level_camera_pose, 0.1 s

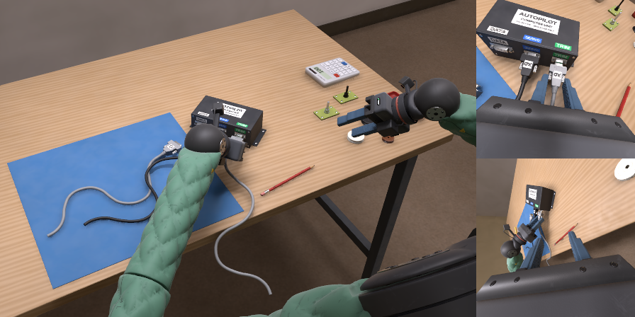R 275 789 965, -71 62 32, 69 70 18, 50. L 6 913 1027, 29 66 69, 92 0 -39, 29. Camera 948, 2 68 73, 100 -2 0
R569697491429562532569570518050 L502728507529566569592500461029

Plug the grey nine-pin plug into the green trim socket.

L502728507529566570592500461000
